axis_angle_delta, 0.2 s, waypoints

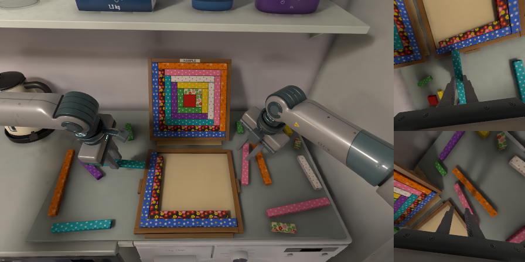R 613 -417 931, 26 16 -95, -70 -65 -30, 33. L 572 -11 930, 26 -3 -96, -96 9 -26, 21. Base. Camera 129 -243 1492, 72 -2 -70, -1 -100 2

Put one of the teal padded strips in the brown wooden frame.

right position: 9.0 -4.1 0.0; rotation: -0.07 0.09 -0.99 15.6
left position: -7.1 -5.9 0.0; rotation: -0.06 0.34 -0.94 2.1; gripper: 1.0
base: 0.0 0.0 0.0
